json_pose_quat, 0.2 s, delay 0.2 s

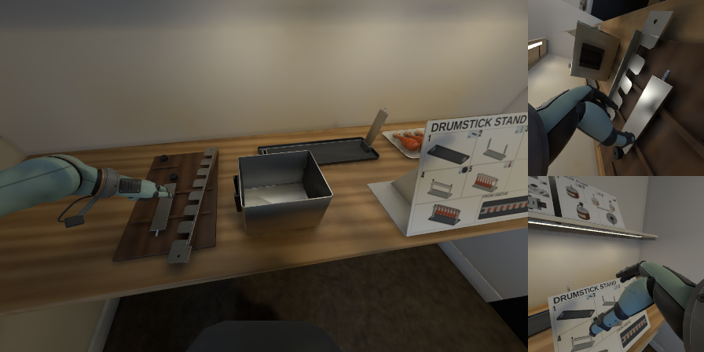R 310 -483 1242, 71 31 -63, 60 -73 33, 81, tips 13 -10 103, 18 89 104, 3 90 105. L 451 295 945, 41 6 -91, -15 99 0, 32, tips 13 -8 104, 13 -70 106, 5 -36 62. Base. Head 0 38. Camera 156 -1 1345, 69 0 -73, 0 -100 0
{"right": {"position": [0.310, -0.483, 1.242], "rotation": [0.007, 0.824, 0.369, 0.430], "gripper": 0.081, "thumb": [0.013, -0.010, 0.103], "index": [0.018, 0.089, 0.104], "middle": [0.003, 0.090, 0.105]}, "left": {"position": [0.451, 0.295, 0.945], "rotation": [0.214, -0.074, 0.974, 0.017], "gripper": 0.032, "thumb": [0.013, -0.008, 0.104], "index": [0.013, -0.070, 0.106], "middle": [0.005, -0.036, 0.062]}, "base": [0.000, 0.000, 0.000], "head": [-0.001, 0.663]}

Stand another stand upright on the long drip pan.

{"left": {"position": [0.451, 0.295, 0.910], "rotation": [0.215, -0.074, 0.974, 0.017], "gripper": 0.025, "thumb": [0.013, -0.014, 0.105], "index": [0.013, -0.066, 0.106]}}
